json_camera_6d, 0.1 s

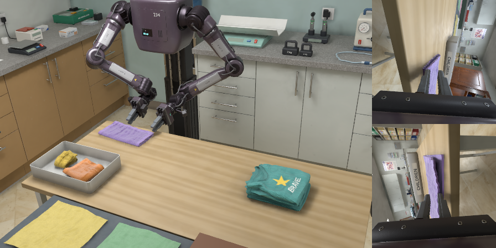R -289 -19 2073, -43 72 -55, 21 67 71, 16. L -156 18 1986, -54 67 -50, -24 -70 -68, 16. Base. Camera 985, -5 -88 -47
{"right": {"position": [-0.289, -0.019, 2.073], "rotation": [-0.879, -0.184, 0.440, 0.214, 0.673, 0.708], "gripper": 0.016}, "left": {"position": [-0.156, 0.018, 1.986], "rotation": [0.803, 0.247, -0.543, -0.243, -0.696, -0.676], "gripper": 0.016}, "base": [0.000, 0.000, 0.000]}

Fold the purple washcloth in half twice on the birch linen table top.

{"right": {"position": [-0.287, -0.024, 2.078], "rotation": [-0.883, -0.184, 0.431, 0.223, 0.644, 0.732], "gripper": 0.016}, "left": {"position": [-0.148, 0.012, 1.991], "rotation": [0.797, 0.246, -0.551, -0.264, -0.678, -0.685], "gripper": 0.016}, "base": [0.000, 0.000, 0.000]}
